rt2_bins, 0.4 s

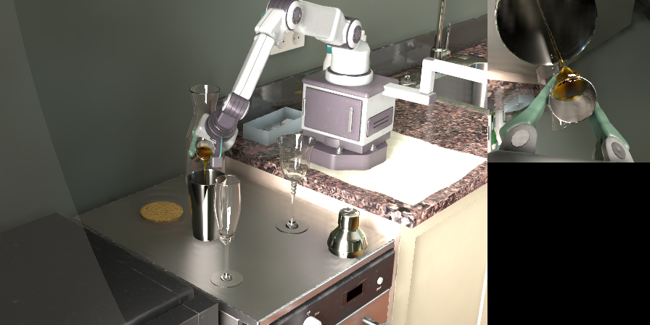R 464 -109 187, -21 -65 -73, 55 -70 45, 20. Camera 1738 1025 899, -72 -57 -40, -62 78 1

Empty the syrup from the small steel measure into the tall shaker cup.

0 134 127 133 84 159 147 255
